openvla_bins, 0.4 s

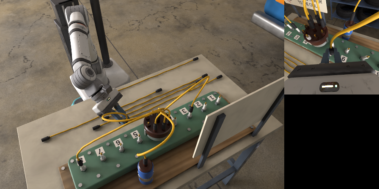R -68 99 844, 65 72 24, -53 65 -54, 14. Base. Camera 867, -3 -65 -76

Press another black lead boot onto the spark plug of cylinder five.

159 150 118 107 152 107 0 128 128 128
